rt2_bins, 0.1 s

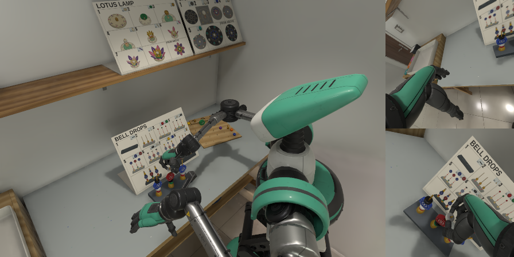R 522 -42 120, 1 0 -100, 97 -22 1, 10, tips 18 29 107, 18 63 108, 6 45 62, -10 43 56, -22 42 51. L 415 299 231, -1 0 -100, -100 0 1, 96, tips 15 12 123, 21 -106 124, 4 -106 125, -13 -107 122, -28 -104 102. Base. Camera 180 654 883, 26 -78 -56, -95 -31 0

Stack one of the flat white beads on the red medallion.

0 128 128 124 128 128 128 255 128 128 128 128 128 128 128 128 128 128 128 128 128 128 128 128 128 128 128 128 128 0 128 128 128 128 128 128 128 128 128 128 128 128 128 128 128 128 128 128
